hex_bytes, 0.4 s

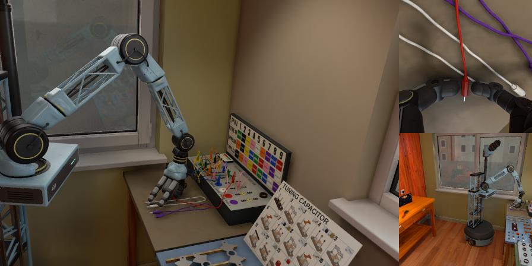R -56 862 1413, -11 98 -15, -57 -18 -80, 17, tips 0 -21 158, 30 124 157, 0 19 159, -30 124 158. Base. Camera 1631, 3 35 94, 100 -8 0

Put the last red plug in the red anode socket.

8037EB837800800800E458007E08138008277D780082581880083D7C7800800800
